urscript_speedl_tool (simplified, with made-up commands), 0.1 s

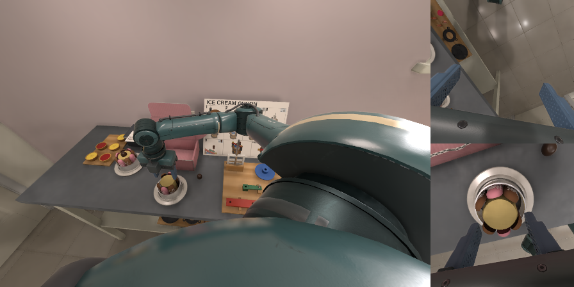R -186 462 300, 0 100 0, 99 0 -13, 60. L -353 194 -43, 0 100 1, -73 0 -69, 110. Base. Head -43 45. Camera 580, 0 70 71, 100 0 0

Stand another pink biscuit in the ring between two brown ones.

right: speedl(in_tool([0.031, 0.152, -0.161, 0.01, 0.00, 0.28]), a=5)
right: rq_move(201)
left: speedl(in_tool([0.000, 0.000, 0.000, 0.00, 0.00, 0.00]), a=5)
left: rq_move(0)
set_base([0.000, 0.000, 0.00])
set_head([0.00, 0.00])
